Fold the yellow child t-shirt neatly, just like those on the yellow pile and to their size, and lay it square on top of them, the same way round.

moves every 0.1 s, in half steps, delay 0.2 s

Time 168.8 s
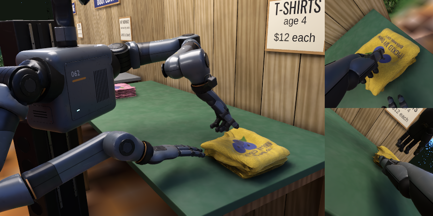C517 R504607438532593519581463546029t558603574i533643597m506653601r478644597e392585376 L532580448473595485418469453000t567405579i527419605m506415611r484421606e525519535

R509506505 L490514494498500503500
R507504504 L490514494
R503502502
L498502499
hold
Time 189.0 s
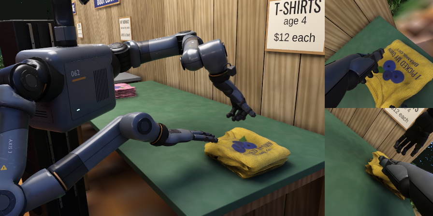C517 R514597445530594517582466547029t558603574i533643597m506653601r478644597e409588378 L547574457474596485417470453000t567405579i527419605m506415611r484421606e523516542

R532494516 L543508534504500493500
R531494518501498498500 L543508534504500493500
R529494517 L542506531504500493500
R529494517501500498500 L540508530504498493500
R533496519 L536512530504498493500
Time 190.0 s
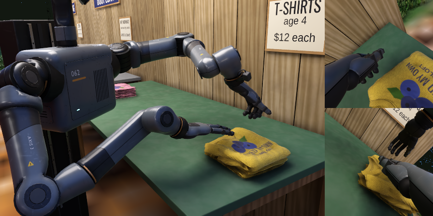C517 R530595453530594518581465547029t558603574i533643597m506653601r478644597e426588384 L566579471484598491415482451000t567405579i527419605m506415611r484421606e520518549

R533500519501500498500 L523522520503500495500e499502502
R528504516502500497500 L515526513502500497500
R524506514 L511524509502500497500
R523504513 L509524508502500497500
R516502509501500498500 L507516504
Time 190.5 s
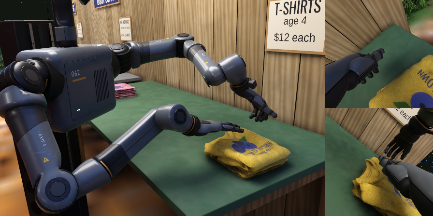C517 R539595458531593518581464547029t558603574i533643597m506653601r478644597e435588389 L573585477489599494414487451000t567405579i527419605m506415611r484421606e520519551

hold
hold
hold
hold
hold
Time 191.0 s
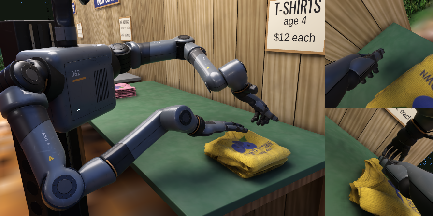C517 R542596460532593519580463547029t558603574i533643597m506653601r478644597e437588391 L575589478490599495414489450000t567405579i527419605m506415611r484421606e520521550

R504500500
R509502501501500498500
R512502500
R512502500
R511502502501498498500
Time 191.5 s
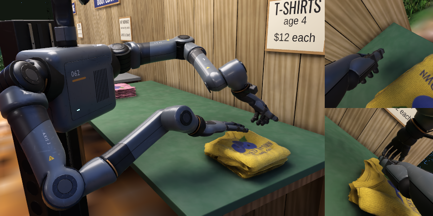C517 R543596460532593519580462547029t558603574i533643597m506653601r478644597e437588391 L575589478490599495414489450000t567405579i527419605m506415611r484421606e520521550

R511502502
R509502501
R511502502501500498500
R511502502
R511502502501498498500
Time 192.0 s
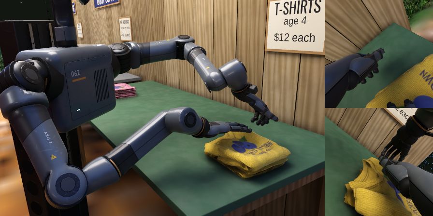C517 R546597461533592520579461547029t558603574i533643597m506653601r478644597e439587391 L575589478490599495414489450000t567405579i527419605m506415611r484421606e520521550

R511502502
R512502500
R512502500501500498500
R511502502
R509502501501498498500
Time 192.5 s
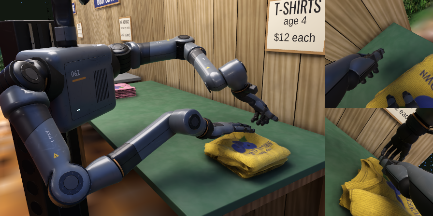C517 R549597461534592521578460548029t558603574i533643597m506653601r478644597e441586392 L575589478490599495414489450000t567405579i527419605m506415611r484421606e520521550

R509506501
R507508500
R507508500
R505510499501498498500
R505510499
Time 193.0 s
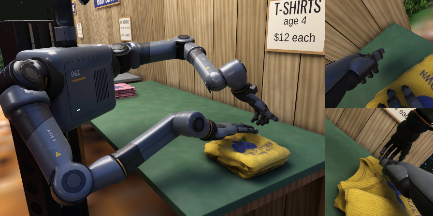C517 R552599461535591522578459548029t558603574i533643597m506653601r478644597e442586393 L575589478490599495414489450000t567405579i527419605m506415611r484421606e520521550

R507510500
R507508500501500498500
R506508501
R503510499
R500510500
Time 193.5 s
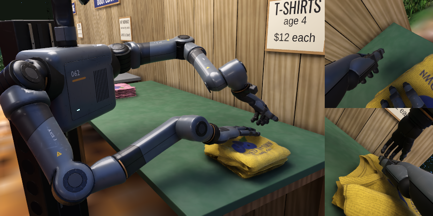C517 R554601461535591523577458548029t558603574i533643597m506653601r478644597e443586393 L575589478490599495414489450000t567405579i527419605m506415611r484421606e520521550

R500512500
R500512500
R500512500
R500510500
R499510502
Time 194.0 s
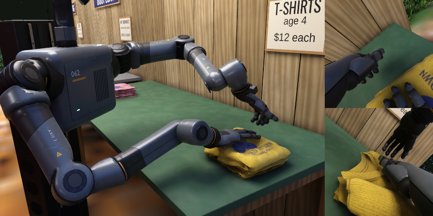C517 R554604461536591523577458548029t558603574i533643597m506653601r478644597e442586394 L575589478490599495414489450000t567405579i527419605m506415611r484421606e520521550

R500510500
R500510500
R500512500
R500512500
R500512500
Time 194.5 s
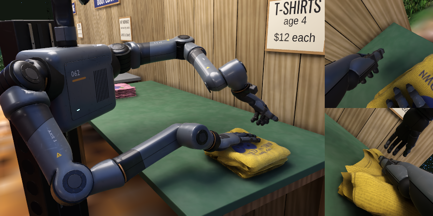C517 R554607461536591523576458548029t558603574i533643597m506653601r478644597e442587394 L575589478490599495414489450000t567405579i527419605m506415611r484421606e520521550

R500510500
R498512499
R498512499
R500512500m500500501
R500510500
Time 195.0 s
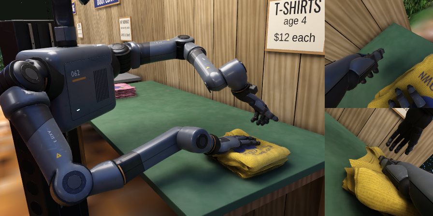C517 R554610461536590523576457548029t558603574i533643597m506653601r478644597e441588395 L575589478490599495414489450000t567405579i527419605m506415611r484421606e520521550

Ri500499500
Rr500499500
Rm500499501
hold
Rm500499501
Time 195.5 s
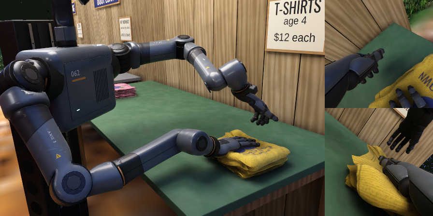C517 R554611461536590523576457548029t558603574i533643596m506654601r478645597e440588395 L575589478490599495414489450000t567405579i527419605m506415611r484421606e520521550

R502504501
R502504504499502502500m500499501
R501502505499504502500i500499501r500499501
R501504505499506502500t499500500
R501504505i500500502
R503502506500504500500r500500502
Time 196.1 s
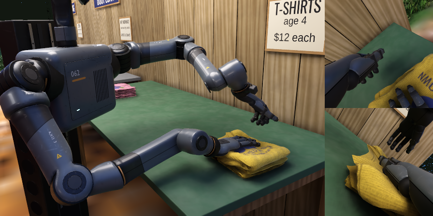C517 R554611462536590523577457547029t558603574i533643596m506653602r478644596e441589396 L575589478490599495414489450000t567405579i527419605m506415611r484421606e520521550

R503502506499504502500t498501500
R503504506499504502500t496501500
R503504506497506501500
Rt497501500e502500504
R502504504499502502500t499500500r500499500
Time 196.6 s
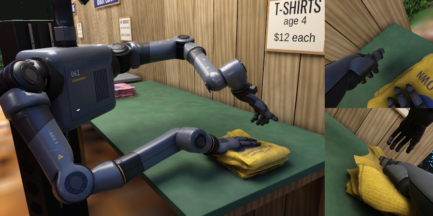C517 R555611463537590521579457544028t555604574i533643597m506653602r478645597e440590399 L575589478490599495414489450000t567405579i527419605m506415611r484421606e520521550

Ri500499500r500500499
Rr500499500
R500502500t501500500
hold
hold
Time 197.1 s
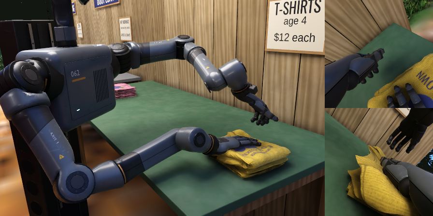C517 R555611464538590520579457543027t553604574i533642596m506653602r478644596e440590400 L575589478490599495414489450000t567405579i527419605m506415611r484421606e520521550

Rr500500501
hold
R500506500
R500508500i500500501
R500508500
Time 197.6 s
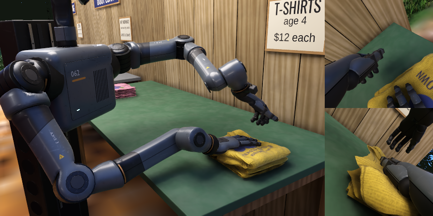C517 R555611464538590520579457543027t554604574i533642596m506653602r478645597e440590400 L575589478490599495414489450000t567405579i527419605m506415611r484421606e520521550

R500508500m500499500
R500510500
R502510501
R502510501m500500501
R500510500i500498502
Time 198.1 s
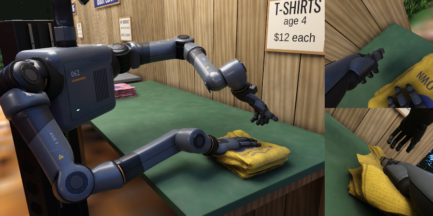C517 R555612464538590521579457543028t553604574i533643596m506653601r478645597e440590400 L575589478490599495414489450000t567405579i527419605m506415611r484421606e520521550

Rr500498502
R500510500
R500512500t500500501
Rm500499502
R500512500t499500500
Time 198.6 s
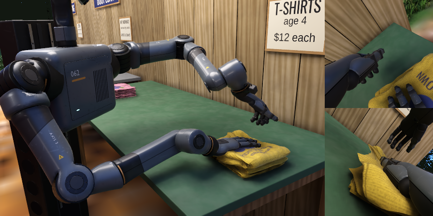C517 R555612464539590521579456543028t553604574i533643596m506653601r478644597e440590400 L574589478490599495414489450000t567405579i527419605m506415611r484421606e520521550

Rm500498502
Rt500499500m500500499
Rt499500500m500499500
Rt501500500m500498501
Rm500498503
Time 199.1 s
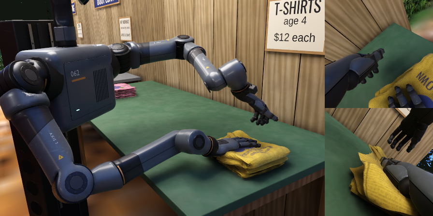C517 R555613464539590521579456543028t552604574i533643596m506654600r478644597e440591401 L574589478490599495414489450000t567405579i527419605m506415611r484421606e520521550

hold
R502502501500500500500
R502502501499500502500t499501500m500498502
R501506498497500505500e510490490
R501502498496500507500t500500499e514488487
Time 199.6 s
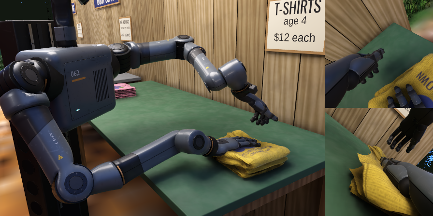C517 R555612464539589521579455542027t553604574i533643596m506653602r478644597e440591401 L575589478490599495414489450000t567405579i527419605m506415611r484421606e520521550

R501496498496500507500t499500500e512490491
R502486501e513490494
R502478501497500505500
R500474500496500507500
R500468500t504499500m500500499
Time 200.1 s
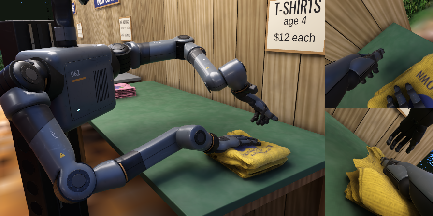C517 R555610464536591520580459543026t552605574i533642597m506652602r478643598e442589398 L575589478490599495414489450000t567405579i527419605m506415611r484421606e520521550

R500464500495498509500t505499500i500501499m500501499r500501499
R500464496492498514500
R497462489490500517500t502499500
R492462482491500520500
R489460475491498520500
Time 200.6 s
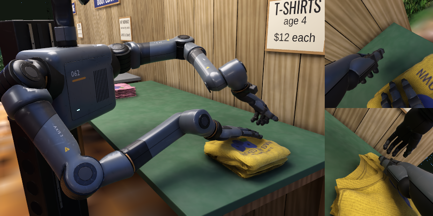C517 R555601463528595515583468546028t558604574i533642597m506653601r478644598e448584396 L575589478490599495414489450000t567405579i527419605m506415611r484421606e520521550

R485456470490498517500
R482456464490500517500
R480454458489500519500
R478454455489498519500
R475452451489498519500
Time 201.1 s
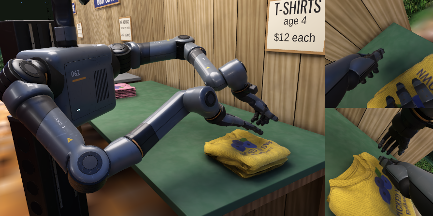C517 R550591455511599506587488548028t558603574i533643597m506653602r478644597e454575391 L575589478490599495414489450000t567405579i527419605m506415611r484421606e520521550

R477456452490500517500
R478460457492500514500
R483472465494500510500
R489478475495500509500
R492488486
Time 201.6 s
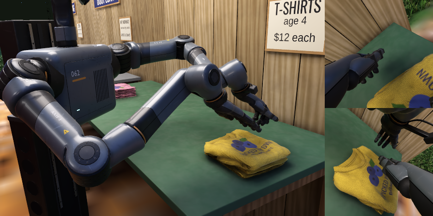C517 R544579442496600497587505549028t558603574i533643597m506653602r478644597e457567385 L575589478490599495414489450000t567405579i527419605m506415611r484421606e520521550

hold
hold
hold
R498514515505498496500 L500504500499500502500
R496528530509498489500 L499506497495500504500
R494534538508500486500 L499508497494500506500
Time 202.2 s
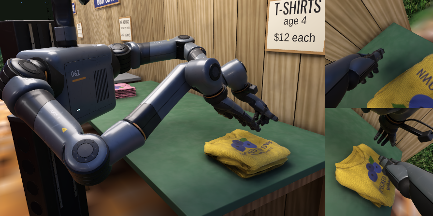C517 R542577440493600496587508549028t558603574i533643597m506653602r478644597e457565383 L575589478490599495414489450000t567405579i527419605m506415611r484421606e520521550

R494532538508500486500 L499508497495500509500
R497532537508500486500 L500508496495500509500
R497534537508500486500 L500508496496500507500
R495534532508500486500 L500510496496500507500
R495532525507500488500 L499510495495500509500
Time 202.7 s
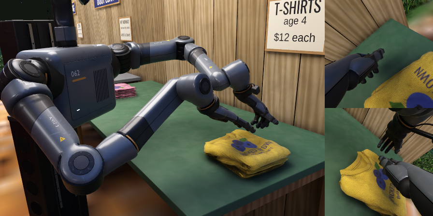C517 R542585449505600503587495550028t558603574i533643597m506653602r478644597e452573385 L574591477484598491415482451000t567405579i527419605m506415611r484421606e520522550

R496532523506500490500 L498508496495500509500
R498532524506500490500 L498508496496500507500
R498532524506500490500 L498510496496500507500
R499532522506500490500 L499510495495500509500
R499528513504500493500 L498508496
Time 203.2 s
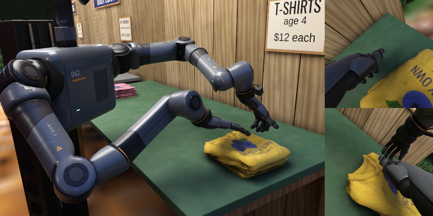C517 R541594457516598509585482549028t558603574i533643597m506653602r478644597e446581388 L574593476477596487416474452000t567405579i527419605m506415611r484421606e520523550

R498524503 L497506498498500503500
R498522499 L497504498
R500522500 L497504498498500503500
R500522500 L497504498
R500520500 L497504498497500501500
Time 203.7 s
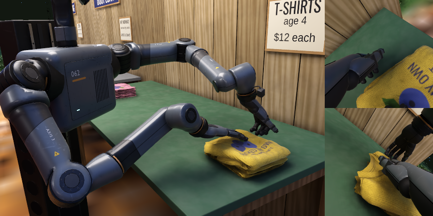C517 R541601460520597512584476548028t558603574i533643597m506653602r478644597e442585390 L573595475472595484418468453000t567405579i527419605m506415611r484421606e521524549

R498512499
hold
hold
hold
L498500499
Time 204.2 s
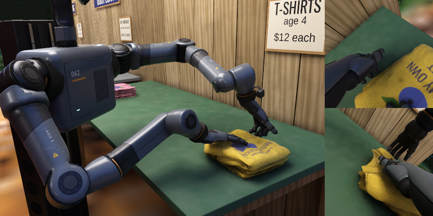C517 R541605460521597512584476548029t558603574i533643597m506653601r478644597e440586391 L572596474471594483418467453000t567405579i527419605m506415611r484421606e521524550

L493502496501500503500
R500500500 L491502495
L491502495
L490502494
L490502494
L490502494
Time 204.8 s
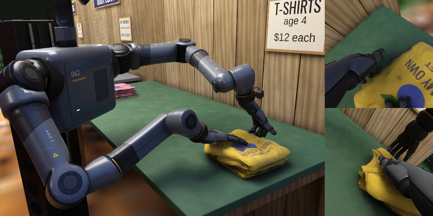C517 R541605460521597512584476548029t558603574i533643597m506653601r478644597e440586391 L571596474470594483419466453000t567405579i527419605m506415611r484421606e521524549

L491502495
L491504495
L491504495
L491504495
L493502496
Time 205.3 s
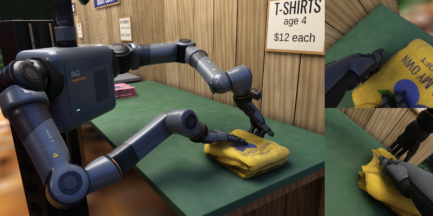C517 R541605460521597512584476548029t558603574i533643597m506653601r478644597e440586391 L568597472470594483419466453000t567405579i527419605m506415611r484421606e521525549

L491502495
L491502495
L491502495
L491502495
L490500494
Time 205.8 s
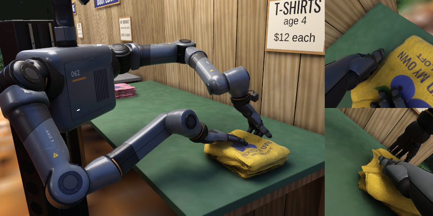C517 R541605460521597512584476548029t558603574i533643597m506653601r478644597e440586391 L566598471470594483419466453000t567405579i527419605m506415611r484421606e521525549

L490500494
L491500495m500501500
L491502495
L491502495
L490502494
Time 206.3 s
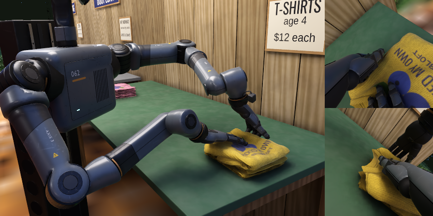C517 R541605460521597512584476548029t558603574i533643597m506653601r478644597e440586391 L564598470470594483419466453000t567405579i527419605m506415611r484421606e521525548

hold
L497502498
hold
Rm500500499 Li500500499
Lm500501501
Rm500501499 Lr500499500
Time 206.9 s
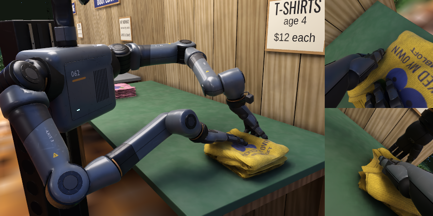C517 R541605460521597512584476548028t558603574i533643597m506653602r478644597e440586391 L562598468470594483419466453000t567405579i527419605m506415611r484421606e521526548

Li500501500
R500502500 Lm500501500
R500504500m500500501 L498502499
R500506500 L498504499i500500501
R498506499 L498504499
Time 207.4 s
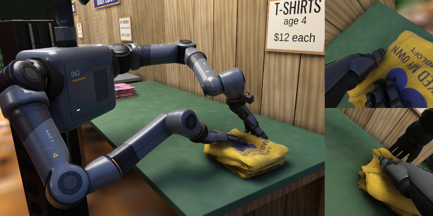C517 R541605460521597512584476548029t558603574i533643597m506654601r478644597e440586391 L562598469470594483419466453000t567405579i527419604m506415611r484421605e521526548

R498506499 L498504499
R498506499 L498504499m500501499r500501500
R498506499m500499500 L498504499
R498506499 L498504499
R500506500m500500499
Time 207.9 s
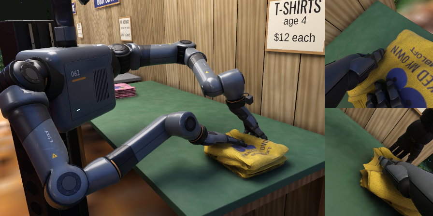C517 R541607460521597512584476548029t558603574i533643597m506654601r478644597e439586391 L562599468470594483419466453000t567405579i527419605m506416611r484421605e521526548

Rm500499500 L498504499
R500504500m500499501 Lm500500501
Rm500498502
R498504499
Rm500498503 L498504499r500499501
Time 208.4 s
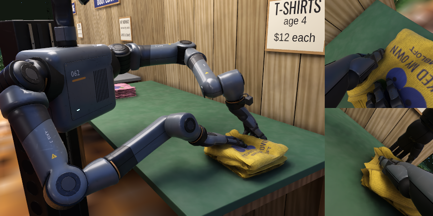C517 R541607460521597512584475548029t558603574i533643596m506654599r478645597e439587391 L561600468470594483419466453000t567405579i527419605m506415611r484422605e521526548

hold
Rr500499501 Li500500499
L501502498
Rm500498503
L500500500500500500500
Ri500499500 L502496501r500500499
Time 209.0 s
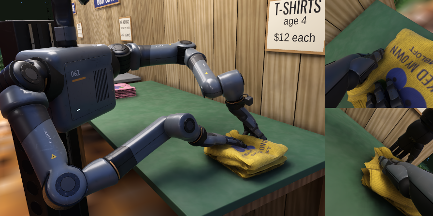C517 R541608460521597512584475548029t558603574i533643596m506653601r478645596e439587390 L561600468471594483419466453000t567405579i527419604m506415611r484421606e521526548

Rr500498502 L504492500499500502500i500499501
L506490501
L507488504
Ri500500501 L514492508m500500499
Rr500499501 L519496511i500501500
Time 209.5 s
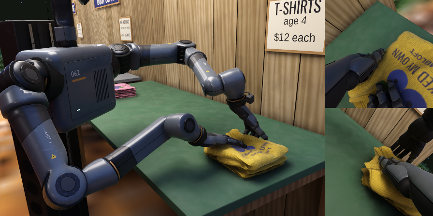C517 R541607460521597512584475548029t558603574i533642596m506653601r478644597e439587390 L562598469470594483419466453000t567405579i527418605m506415611r484421605e521526548

Rm500497502 L523498513
L523496513
Ri500499501 L523496513m500500501
L521498512
L521498512
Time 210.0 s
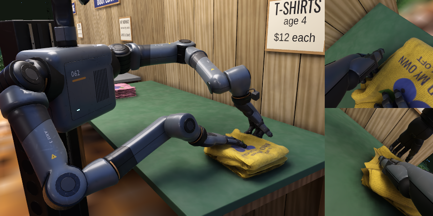C517 R541608460521597512584475548028t558603574i533643596m506652601r478644597e439587390 L567597472470594483419465453000t567405579i527419605m506415610r484421605e521525549

L521496512
L517488510
Rm500499502 L510480506
L506474506500502500500
L505474507
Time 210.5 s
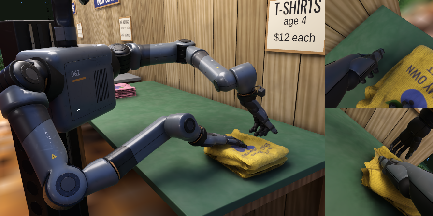C517 R541608460521597512584475548028t558603574i533642597m506652601r478644597e439587390 L573595475470594483419465453000t567405579i527419605m506415611r484421605e521525549

Rm500498503 L496474502
L488474497
Rr500499502 L482474494
L481476493
L479486492
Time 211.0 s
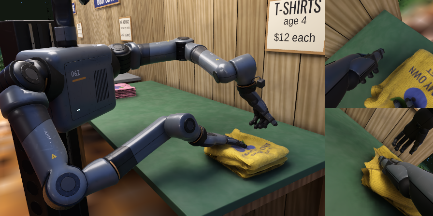C517 R541608460521597512584475548029t558603574i533642597m506653602r478644597e439587390 L572588475470594483418465454000t567405579i527419605m506415611r484421605e520522551

Rm500498502 L480496491
L480500491
L480500491e499494502
Rm500498501 Le499494502
L497500498
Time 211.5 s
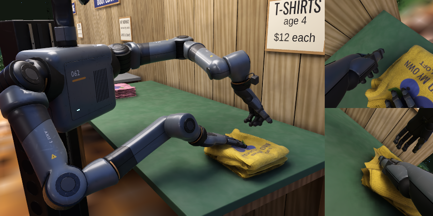C517 R541607460521597512584475548028t558603574i533642597m506653602r478644597e439587390 L566585473470594483418466454000t567405579i527419605m506415611r484421605e519521552

Rr500499501
hold
Ri500501500m500499502
L496500500
Rr500499501 L491502499
Ri500499501 L488502500
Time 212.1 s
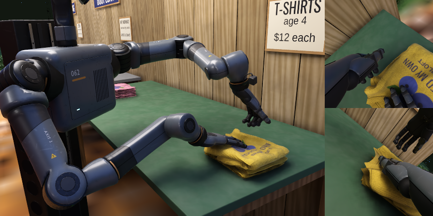C517 R541608460521597512584475548029t558603574i533643596m506653601r478644597e439587391 L565585473470594483418465454000t567405579i527419605m506415611r484421605e519520552

L487502502
Rm500498503 L489502503500498500500
L489502503
L490502501
Ri500499501m500498502 L490502501
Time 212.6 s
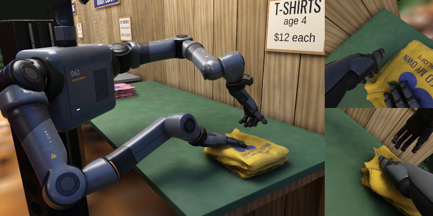C517 R541608460521597512584475548029t558603574i533643596m506653601r478644597e439587391 L562586473470594483419465453000t567405579i527419605m506415611r484421605e519520553

Rm500499501 L487502502
Rm500499501 L487502502
Rm500498501 L490502501
L490502501
L492504502
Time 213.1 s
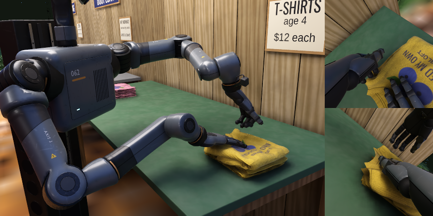C517 R541607460521597512584475548029t558603574i533643597m506653601r478644597e439587391 L559586473470594483419465453000t567405579i527419605m506415611r484421605e518520554

L497506501
L502510501
Rm500498502r500498501 L502512501
L502512501
Ri500499500 L503512499
